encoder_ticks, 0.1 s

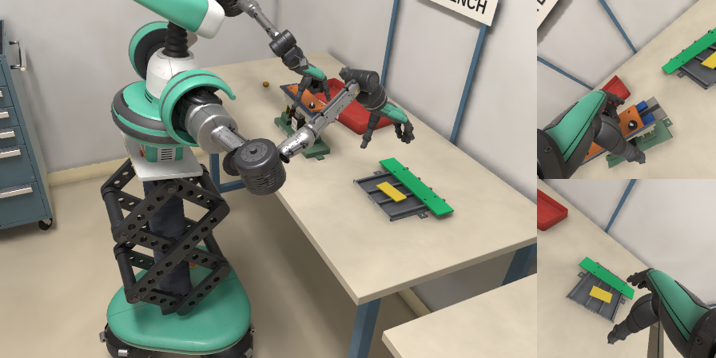R joints 86 87 -57 110 82 -75 23, 494 -401 1069, 1 0 -100, 100 0 1, 96, tips 15 -12 123, 21 106 124, 4 106 125, -13 107 122, -28 104 102. L joints 127 13 -100 106 78 -81 95, 454 -78 1039, 0 0 -100, -100 -1 0, 70, tips 15 11 123, 16 -106 124, 6 -43 78, -10 -40 66, -22 -39 59. Torso joints 229. Base. Camera -255 -1315 1750, 34 74 -58, 92 -40 2
3025,3039,1394,3294,2981,1200,2307,96,15,-12,123,21,106,124,4,106,125,-13,107,122,-28,104,102,3489,2198,905,3253,2938,1128,3128,70,15,11,123,16,-106,124,6,-43,78,-10,-40,66,-22,-39,59,229,0,0,2048

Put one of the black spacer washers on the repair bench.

3025,3039,1394,3294,2981,1200,2307,96,15,-12,123,21,106,124,4,106,125,-13,107,122,-28,104,102,3489,2198,905,3253,2938,1128,3128,71,15,12,123,16,-106,124,6,-43,75,-10,-40,66,-21,-39,59,229,0,0,2048
